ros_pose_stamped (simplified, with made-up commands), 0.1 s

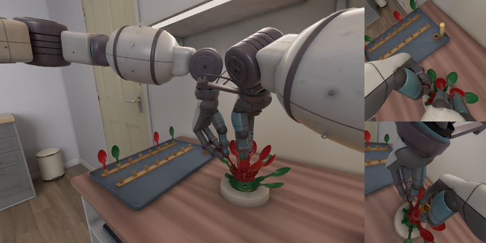R 783 50 130, 0 0 -100, 92 39 0, 18, tips 21 38 153, 33 76 154, 8 76 154. L 779 114 111, 7 -50 -86, -10 -87 49, 0, tips 22 -52 152, 34 -66 154, 9 -63 154. Base. Camera 348 -147 323, 70 68 -23, 68 -73 -7
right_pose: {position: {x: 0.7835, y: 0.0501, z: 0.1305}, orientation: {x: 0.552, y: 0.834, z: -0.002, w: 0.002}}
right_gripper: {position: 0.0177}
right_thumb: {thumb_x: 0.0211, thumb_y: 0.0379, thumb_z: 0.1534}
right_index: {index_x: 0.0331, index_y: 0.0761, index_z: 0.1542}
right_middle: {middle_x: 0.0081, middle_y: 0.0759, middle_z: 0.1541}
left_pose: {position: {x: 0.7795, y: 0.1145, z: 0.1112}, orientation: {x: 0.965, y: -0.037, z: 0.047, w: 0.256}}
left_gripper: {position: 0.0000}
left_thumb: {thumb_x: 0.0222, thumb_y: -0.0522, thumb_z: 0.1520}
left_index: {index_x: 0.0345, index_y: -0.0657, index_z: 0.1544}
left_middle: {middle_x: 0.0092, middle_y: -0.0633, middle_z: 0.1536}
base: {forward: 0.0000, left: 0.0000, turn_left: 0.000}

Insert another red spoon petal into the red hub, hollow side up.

right_pose: {position: {x: 0.7840, y: 0.0538, z: 0.1265}, orientation: {x: 0.551, y: 0.835, z: 0.000, w: 0.000}}
right_gripper: {position: 0.0023}
right_thumb: {thumb_x: 0.0241, thumb_y: 0.0489, thumb_z: 0.1504}
right_index: {index_x: 0.0321, index_y: 0.0711, index_z: 0.1522}
right_middle: {middle_x: 0.0081, middle_y: 0.0729, middle_z: 0.1521}
left_pose: {position: {x: 0.7787, y: 0.1085, z: 0.1016}, orientation: {x: 0.965, y: -0.038, z: 0.043, w: 0.257}}
left_thumb: {thumb_x: 0.0242, thumb_y: -0.0682, thumb_z: 0.1460}
left_index: {index_x: 0.0315, index_y: -0.0567, index_z: 0.1514}
left_middle: {middle_x: 0.0082, middle_y: -0.0543, middle_z: 0.1496}
base: {forward: 0.0000, left: -0.0001, turn_left: 0.000}
